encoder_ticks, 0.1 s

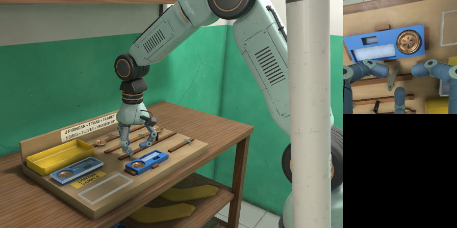R joints -4 18 101 -1 50 -46, 463 36 74, 0 0 -100, 62 78 0, 39, tips 0 -27 132, 24 14 133, -24 14 132. Torso joints 164. Base. Camera -170 662 515, 58 -74 -35, -78 -63 3
1998,2250,3202,2036,2614,1520,39,0,-27,132,24,14,133,-24,14,132,164,0,0,2048

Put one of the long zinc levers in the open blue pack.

2020,2293,3128,2041,2648,1415,38,0,-27,133,24,14,133,-24,14,133,164,0,0,2048
